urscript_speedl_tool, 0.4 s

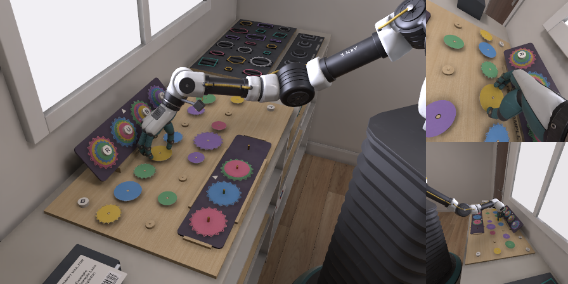R -146 721 897, -1 100 -1, -79 -1 -61, 53, tips 15 13 124, 23 80 125, 6 83 125, -10 41 65, -21 39 58. Base. Camera 756, 1 61 79, 100 -2 0

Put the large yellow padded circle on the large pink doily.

speedl(in_tool([0.000, 0.000, -0.002, 0.00, 0.00, 0.00]), a=5)
rq_move(155)
set_thumb([0.000, 0.003, -0.002])
set_index([0.000, 0.000, 0.000])
set_middle([0.000, -0.002, -0.002])
set_ring([0.000, 0.000, -0.010])
set_little([0.000, 0.001, -0.008])
set_base([0.000, 0.000, 0.000])
